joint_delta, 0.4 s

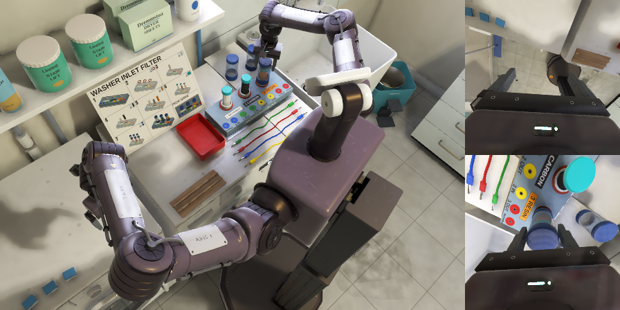R joints 100 57 -127 63 -67 18 -16, 519 -510 146, 0 0 -100, 92 40 0, 63. L joints -23 127 21 109 -71 29 129, 438 367 327, 0 0 -100, 0 -100 0, 110. Torso joints 856. Base. Camera -34 510 1320, 28 -43 -86, -79 -61 5

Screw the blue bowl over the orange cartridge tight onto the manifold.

R518499480505501512007500 L505502501499494506498500 T495 B500500500
